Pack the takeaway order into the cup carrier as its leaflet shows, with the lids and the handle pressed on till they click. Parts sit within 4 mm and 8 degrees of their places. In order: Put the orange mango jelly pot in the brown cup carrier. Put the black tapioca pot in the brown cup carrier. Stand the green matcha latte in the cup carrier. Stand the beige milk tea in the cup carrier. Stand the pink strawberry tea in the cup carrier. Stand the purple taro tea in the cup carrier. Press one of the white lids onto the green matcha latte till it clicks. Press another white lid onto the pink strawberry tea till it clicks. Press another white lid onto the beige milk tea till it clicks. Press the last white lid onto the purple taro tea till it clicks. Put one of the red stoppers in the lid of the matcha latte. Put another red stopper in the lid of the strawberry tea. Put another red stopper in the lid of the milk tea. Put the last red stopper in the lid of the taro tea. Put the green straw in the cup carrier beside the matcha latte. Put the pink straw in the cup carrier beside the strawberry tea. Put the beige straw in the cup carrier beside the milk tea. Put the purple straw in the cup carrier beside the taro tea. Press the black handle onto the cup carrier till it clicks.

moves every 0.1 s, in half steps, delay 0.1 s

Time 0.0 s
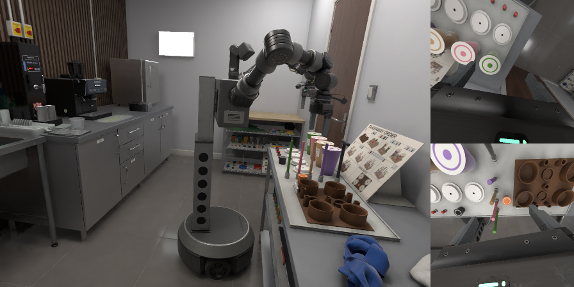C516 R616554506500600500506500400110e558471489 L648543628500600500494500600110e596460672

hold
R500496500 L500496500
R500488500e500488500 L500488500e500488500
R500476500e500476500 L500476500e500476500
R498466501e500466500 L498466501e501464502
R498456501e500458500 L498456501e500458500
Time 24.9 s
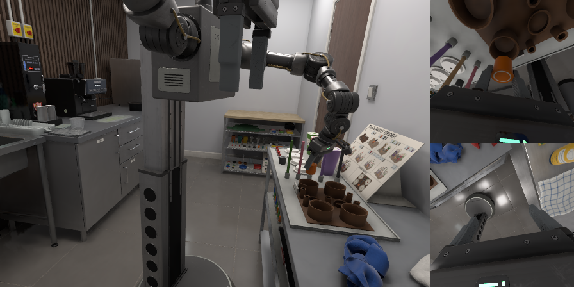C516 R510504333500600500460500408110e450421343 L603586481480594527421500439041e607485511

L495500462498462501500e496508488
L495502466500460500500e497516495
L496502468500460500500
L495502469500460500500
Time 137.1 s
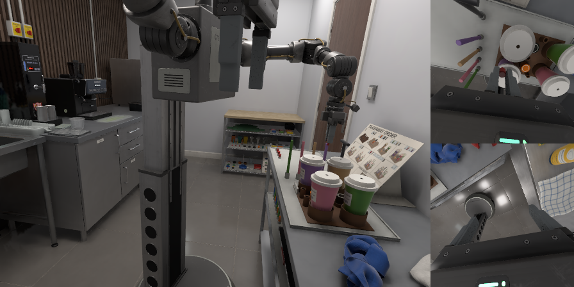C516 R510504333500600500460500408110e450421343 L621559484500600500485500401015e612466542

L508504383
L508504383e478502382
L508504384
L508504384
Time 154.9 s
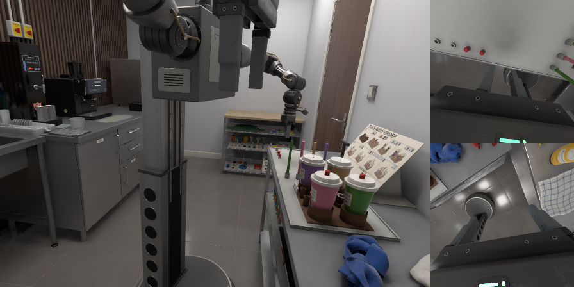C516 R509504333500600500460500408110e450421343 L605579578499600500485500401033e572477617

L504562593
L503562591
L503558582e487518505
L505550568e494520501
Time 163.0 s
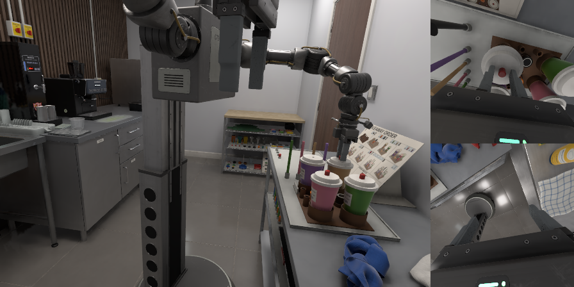C516 R510504333500600500460500408110e450421343 L631574477500600500485500401033e611477528

L498454505
L495440528e504450537
L485450565
L477468596
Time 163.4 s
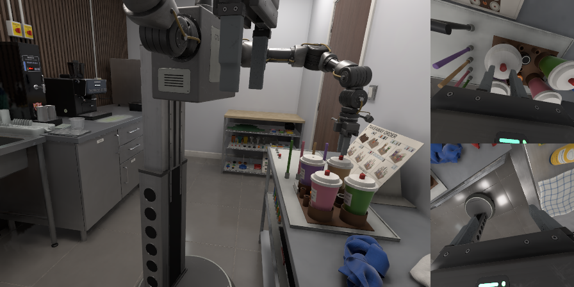C516 R510504332500600500460500408110e450421343 L631566479500600500485500401033e612472531

L474486613
L474494616
L473500614
L472500613
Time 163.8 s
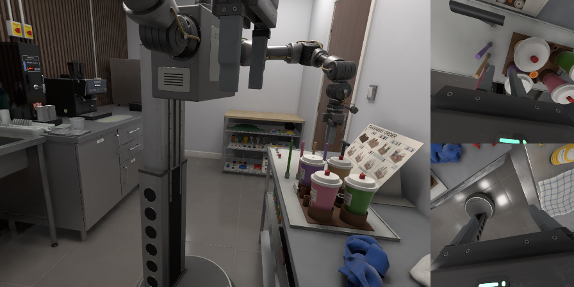C516 R509504333500600500460500408110e450421343 L626562501500600500485500401033e611467554

L472500613
L472502613
L473508614
L474516616e448506603
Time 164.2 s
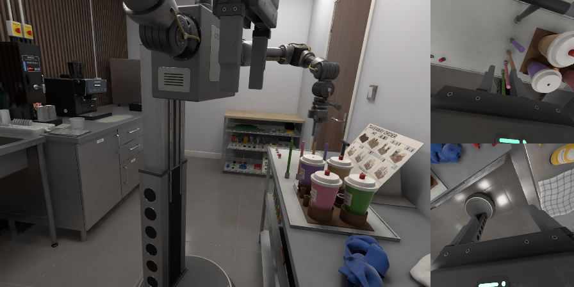C516 R509504332500600500460500408110e450421343 L620562524500600500485500401033e604468577

L474524613e444508595
L475534606
L473544603
L474554600
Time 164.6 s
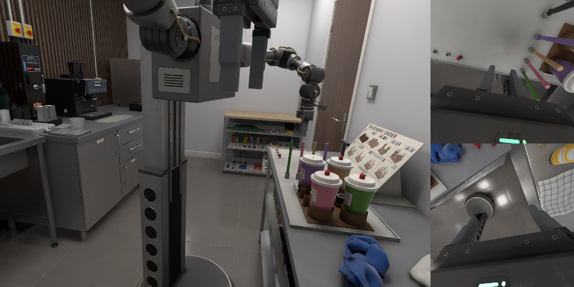C516 R510504333500600500460500408110e450421343 L614568549500600500485500401033e590472600

L477562596
L478568594
L478570594
L479568593
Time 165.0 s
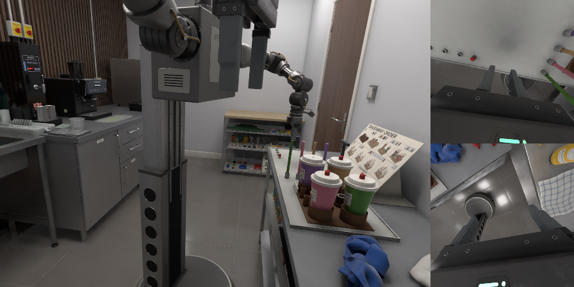C516 R509504333500600500460500408110e450421343 L610579567500600500485500401033e582477609

L479566588
L480562581e462522527
L484554568e473524517
L489544547e488518507
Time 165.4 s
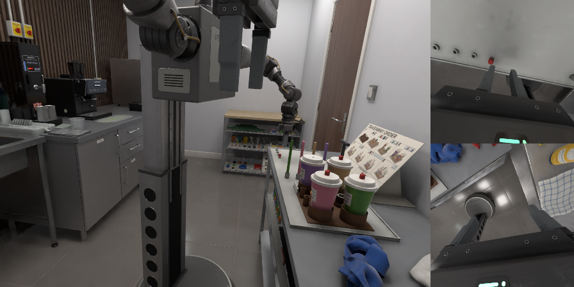C516 R509504333500600500460500408110e450421343 L606593585499600500485500401033e574481616

L494534523
L498522508
L499510503
hold
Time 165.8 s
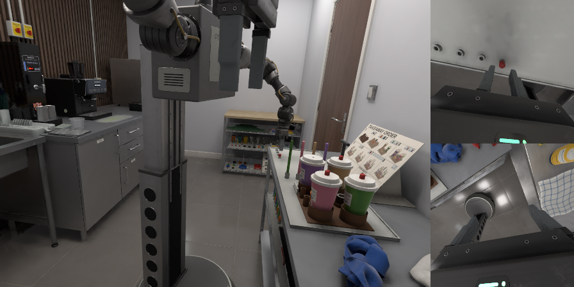C516 R510504333500600500460500408110e450421343 L604601591500600500485500401033e573484616

hold
hold
L500524500
L499546498
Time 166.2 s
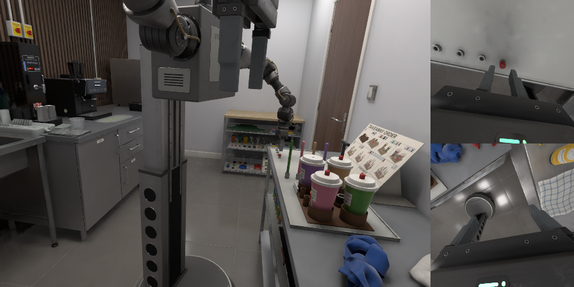C516 R509504333500600500460500408110e450421343 L604601592500600500485500401033e573485616

L499546498
L502532499500500500477
L502516499
L497506499
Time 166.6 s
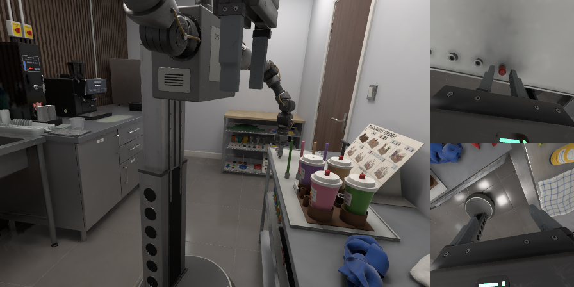C516 R510504333500600500460500408110e450421343 L604609591499600500485500401033e576488613

L500500500
L500500500
hold
hold
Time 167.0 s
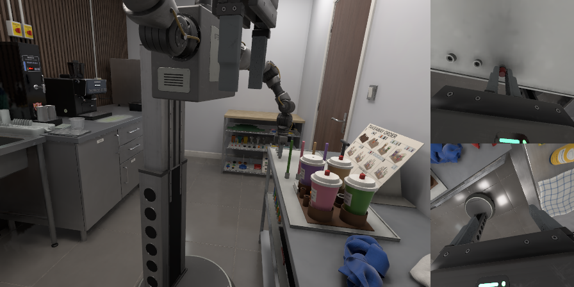C516 R509504333500600500460500408110e450421343 L604610591500600500485500401015e576489612

L500500500500500500490
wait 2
L499474494
L500446482
L501428454
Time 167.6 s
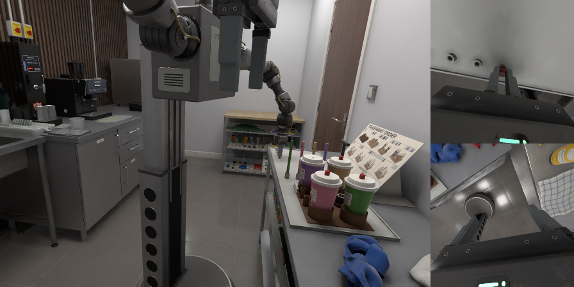C516 R510504333500600500460500408110e450421343 L604609591500600500485500401015e576488613

L499424430
L498426412
L500432407
L504434405
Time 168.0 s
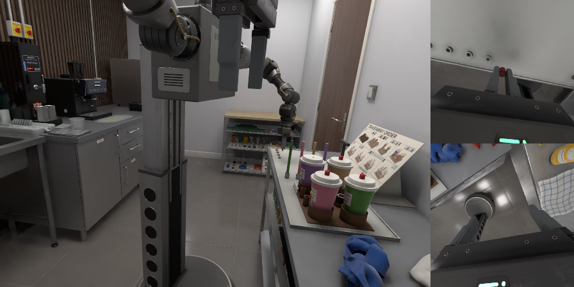C516 R509504333500600500460500408110e450421343 L604594579500600500485500401015e575483615

L502434406
L501432404e550482457
L499432405500500500500e553476451
L500434407e556472443
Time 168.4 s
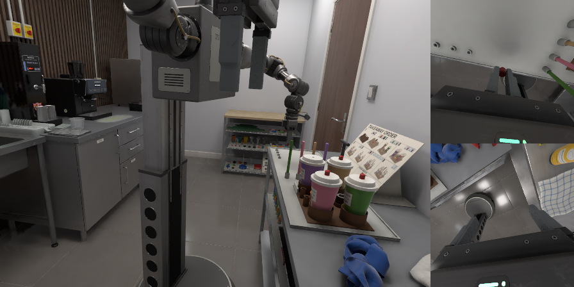C516 R510504333500600500460500408110e450421343 L604578557500600500485500401015e586479605

L501434404
Re500500500 L500440402e559466423
L501444400e559456412
L501454395e558450401
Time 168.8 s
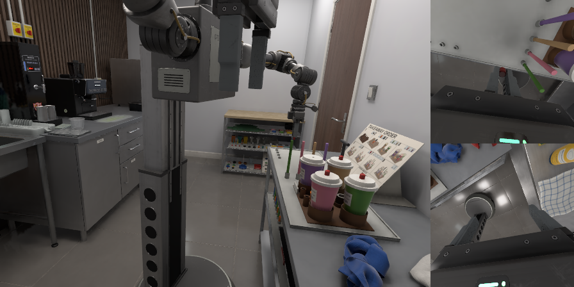C516 R509504333500600500460500408110e450421343 L604566540501600500485500401015e594475595

L501462391e553450392
L500476389e547468389
L499490387e540484388
L500500385e533496383
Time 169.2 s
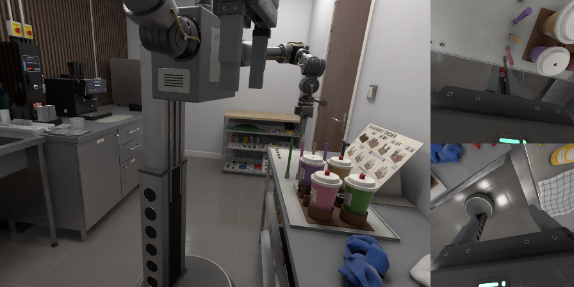C516 R510504333500600500460500408110e450421343 L604558518500600500485500401015e606465573

L500504386e525502385
L501508388e518506389
L501514395
L501524418
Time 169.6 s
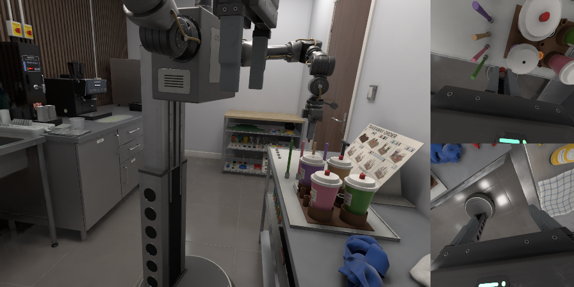C516 R510504333500600500460500408110e450421344 L604559495500600500485500401015e611465549

L499534444
L499536473
L501530493
L501516502
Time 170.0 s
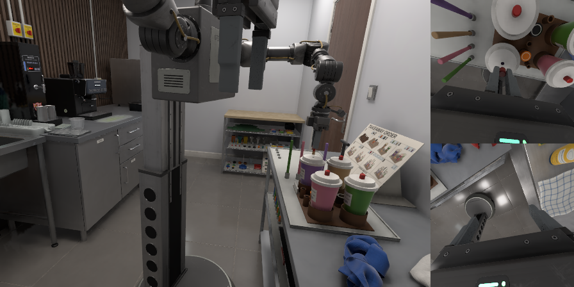C516 R509504332500600500460500408110e450421343 L604565481500600501485501401015e612470536

L499506503
hold
hold
hold
